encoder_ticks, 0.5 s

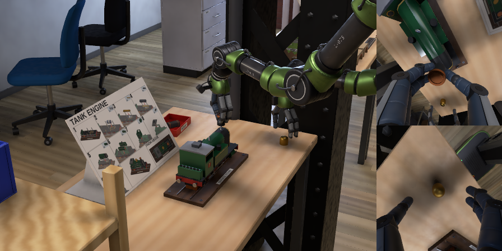R joints 8 -2 90 -18 -60 -145, 472 -300 909, -11 8 -99, -78 62 14, 104, tips 0 -61 145, 12 59 147, -12 60 147. L joints -27 29 66 5 -64 169, 617 -55 1025, -11 9 -99, 80 -59 -14, 17, tips 0 17 144, 12 -17 146, -12 -17 146. Torso joints 830. Base. Camera -82 1416 1756, 44 -79 -42, -88 -48 -2
2144,2022,3067,1843,1368,401,104,0,-61,145,12,59,147,-12,60,147,1744,2382,2798,2111,1325,3971,17,0,17,144,12,-17,146,-12,-17,146,830,0,0,2048

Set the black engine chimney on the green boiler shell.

2142,2022,3067,1842,1367,404,80,0,-47,145,12,48,146,-12,47,147,1744,2379,2790,2111,1336,3970,3,0,3,139,12,-5,142,-12,-5,142,830,0,0,2048
